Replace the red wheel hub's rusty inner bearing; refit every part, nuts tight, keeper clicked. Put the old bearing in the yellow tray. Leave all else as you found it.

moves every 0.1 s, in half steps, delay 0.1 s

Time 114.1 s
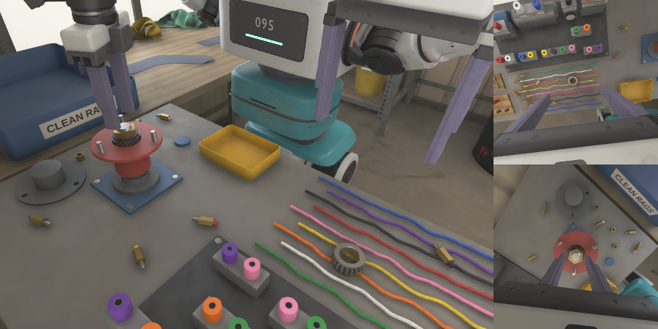C538 R444577389500600500515500599051e427504462 L540552339500600500423500564128e606516357

R502516499
R502522499
R500526500
R500524500
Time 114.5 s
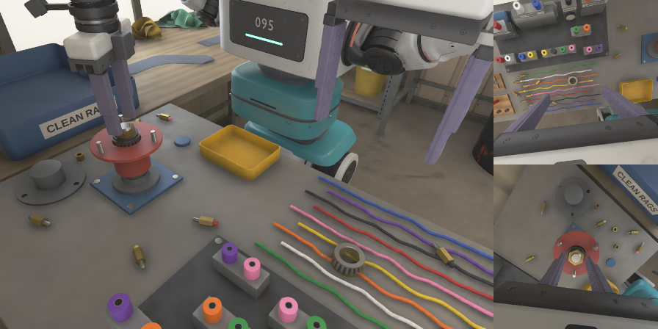C538 R444582389500600501515499599051e427506461 L540552339500600500423500564128e606516357

R500518500497500499500
R500510500
R500504500500500500500
R500500500
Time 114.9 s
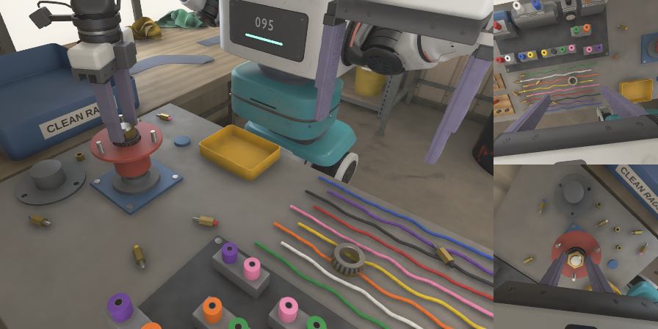C538 R444584389500600500515500599051e426507461 L540552339500600500423500564128e606516357

R500498500500500500460
R500498500500500500460
R500500500500500500460
hold
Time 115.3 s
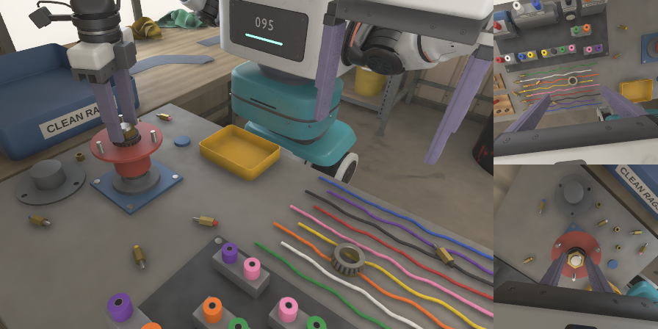C538 R444584389500600500515500599051e426507461 L540552339500600500423500564128e606516357

hold
R499500498500500500490
R499500498500500500490
R499500498500500500490
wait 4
R499500498500472500500
R499500498500442500500
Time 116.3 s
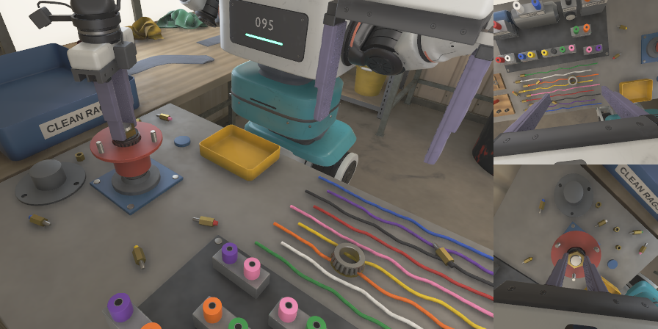C538 R444584389500600500513500599037e425507461 L540552339500600500423500564128e606516357

R499500498500418500500
R499500498500400500500
R499500498500392500500e488518498
R499500498500392500500
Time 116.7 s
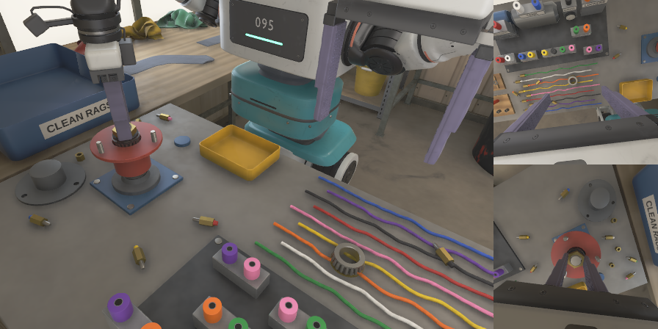C538 R444584389500600500450500587037e423511461 L540552339500600500423500564128e606516357

R499500498500392500500
R499500498500390500500
R499500498500390500500
R499500498500392500500
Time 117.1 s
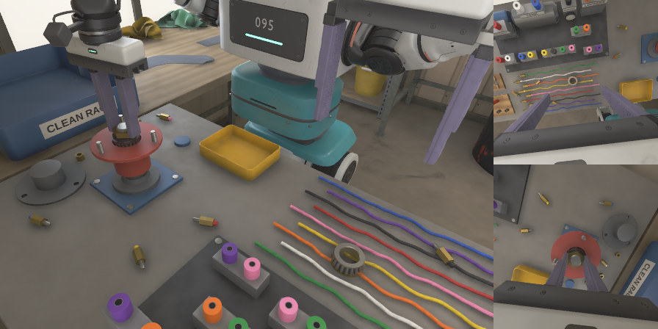C538 R444584389500600500401500514037e420516460 L540552339500600500423500564128e606516357

R499500498500392500500e493516499
R499500498500392500500
R499500498500390500500
R499500498500390500500
